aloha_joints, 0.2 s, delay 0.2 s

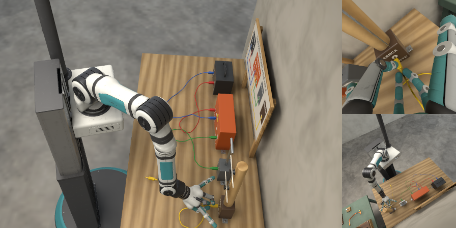R joints 55 65 109 137 45 5, 486 -398 74, 74 -21 -64, -62 17 -77, 17, tips 0 -16 146, 112 -36 130, 10 14 146, -10 13 146, -112 -36 130. Torso joints 874. Base. Camera 85 -1006 1600, 18 59 -79, 97 -24 5
[0.962, 1.137, 1.896, 2.395, 0.792, 0.088, 0.11, 0.000, -0.016, 0.146, 0.112, -0.036, 0.130, 0.010, 0.014, 0.146, -0.010, 0.013, 0.146, -0.112, -0.036, 0.130, 0.874, 0.000, 0.000, 0.000]

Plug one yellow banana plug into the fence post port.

[0.962, 1.137, 1.895, 2.395, 0.791, 0.088, 0.07, 0.000, -0.013, 0.147, 0.113, -0.037, 0.129, 0.008, 0.011, 0.147, -0.008, 0.011, 0.147, -0.113, -0.037, 0.129, 0.874, 0.000, 0.000, 0.000]
